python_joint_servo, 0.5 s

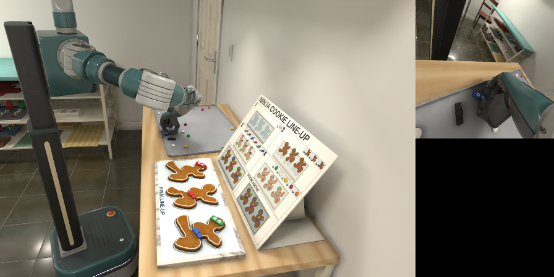R joints 81 67 -104 110 118 -62 -85, 377 -185 3, -1 1 -100, -40 92 1, 3, tips 18 33 106, 18 59 108, 7 44 69, -10 40 62, -21 39 56. Torso joints 687. Base. Camera -67 -1187 554, 48 74 -46, 85 -52 5
arm.servo_j([1.409, 1.177, -1.808, 1.922, 2.064, -1.078, -1.484])
arm.gripper.move(0.003)
arm.move_thumb(0.018, 0.033, 0.106)
arm.move_index(0.018, 0.059, 0.108)
arm.move_middle(0.007, 0.044, 0.069)
arm.move_ring(-0.010, 0.040, 0.062)
arm.move_little(-0.021, 0.039, 0.056)
torso.move(0.687)
base.move(0.000, 0.000, 0.000)

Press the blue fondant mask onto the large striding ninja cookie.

arm.servo_j([1.440, 1.234, -1.782, 1.955, 2.079, -1.110, -1.443])
arm.gripper.move(0.000)
arm.move_thumb(0.018, 0.035, 0.105)
arm.move_index(0.019, 0.053, 0.106)
arm.move_middle(0.007, 0.044, 0.065)
arm.move_ring(-0.010, 0.041, 0.059)
arm.move_little(-0.021, 0.040, 0.053)
